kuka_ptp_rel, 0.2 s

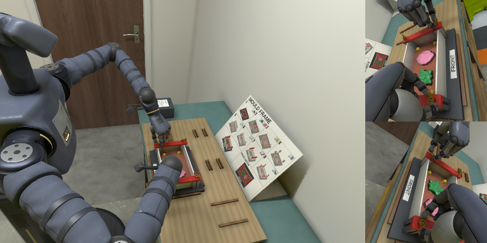R joints 82 53 -97 113 93 -45 -22, 453 -112 106, 0 -1 -100, 22 98 -1, 6, tips 10 32 124, 16 62 125, 6 44 73, -10 41 64, -21 40 58. L joints 94 51 -112 118 78 -36 8, 456 104 106, 0 1 -100, -45 89 1, 7, tips 20 -32 124, 15 -64 126, 6 -43 73, -10 -40 65, -21 -39 58. Torso joints 708. Base. Camera 328 -667 847, 23 75 -62, 97 -24 7

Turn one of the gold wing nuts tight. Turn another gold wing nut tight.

R: PTP_REL {A1 0.13, A2 1.03, A3 -1.01, A4 5.00, A5 -16.44, A6 0.83, A7 25.04}
R: GRIP(3.3)
L: PTP_REL {A1 -1.60, A2 -1.00, A3 2.54, A4 -4.92, A5 17.59, A6 -3.08, A7 -26.62}
L: GRIP(5.9)
